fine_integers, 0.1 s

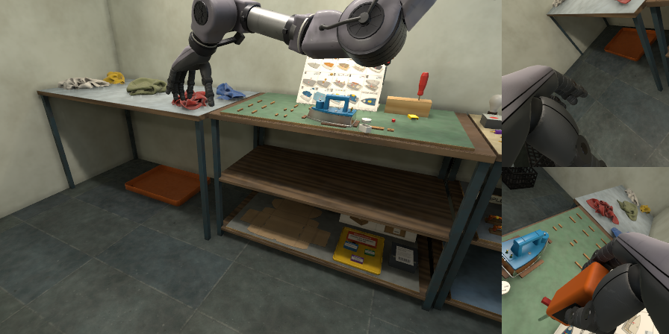R 476 -492 1111, 0 0 -100, 84 54 0, 36, tips 18 21 125, 23 72 126, 5 72 126, -12 62 122, -32 63 109. L 592 425 985, 0 0 -100, -100 0 0, 96, tips 15 12 123, 26 -105 124, 5 -106 125, -16 -106 122, -40 -102 103. Base. Camera -43 846 1141, 65 -63 -43, -70 -72 1
47577,-49204,111093,-15100,-27521,-15,3602,1777,2110,12478,2271,7199,12585,500,7224,12623,-1209,6185,12151,-3150,6340,10887,59208,42503,98475,22212,-22206,11,9600,1503,1199,12308,2592,-10543,12444,500,-10620,12530,-1612,-10634,12168,-3972,-10202,10318,0,0,0

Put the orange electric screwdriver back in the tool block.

46203,-54360,110293,-16636,-26621,-17,2073,1877,4610,11778,2170,5588,12183,500,6215,12320,-1209,6185,12051,-3134,6339,10888,59239,42475,98490,22216,-22214,2,9600,1500,1196,12309,2592,-10542,12444,500,-10618,12530,-1612,-10634,12168,-3972,-10202,10319,14,0,0
